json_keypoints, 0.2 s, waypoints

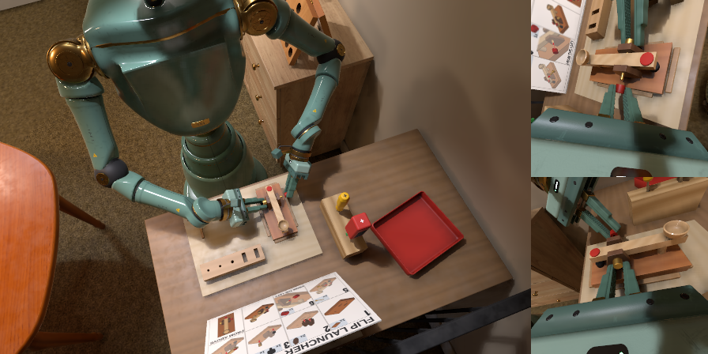R 440 103 54, 1 88 -48, 100 -1 0, 15. L 436 201 65, 55 -47 -69, -78 0 -63, 15. Base. Camera 798 33 1078, -40 10 -91, 33 94 -4
{"right": {"points": [438.3, -2.1, 111.1, 422.3, 103.5, 53.7, 456.8, 103.0, 53.7]}, "left": {"points": [369.2, 256.8, 147.5, 422.1, 200.9, 53.7, 449.4, 201.0, 75.6]}, "base": [0.0, 0.0, 0.000]}

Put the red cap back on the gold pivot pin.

{"right": {"points": [438.3, -2.2, 111.1, 429.7, 103.4, 53.7, 449.8, 103.1, 53.7]}, "left": {"points": [369.1, 252.1, 148.0, 427.8, 196.3, 59.0, 443.4, 196.4, 71.5]}, "base": [0.2, 0.2, 0.000]}
